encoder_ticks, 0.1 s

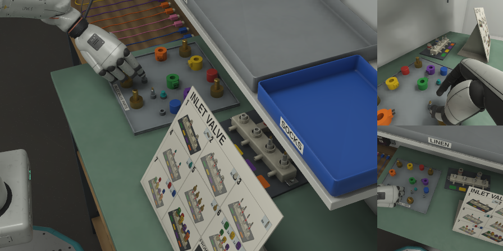R joints -52 7 115 -77 78 135, 534 286 67, 50 19 -85, 39 -92 3, 13, tips 22 42 177, 22 91 179, 9 61 106, -14 57 94, -31 55 85. Torso joints 320. Base. Camera 407 -1131 1130, 14 72 -68, 98 -22 -3
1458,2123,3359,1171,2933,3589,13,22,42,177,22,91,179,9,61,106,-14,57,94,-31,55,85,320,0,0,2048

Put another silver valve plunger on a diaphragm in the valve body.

1465,2150,3353,1168,2912,3610,5,22,50,175,22,83,176,9,61,102,-14,58,91,-30,56,82,320,0,0,2048
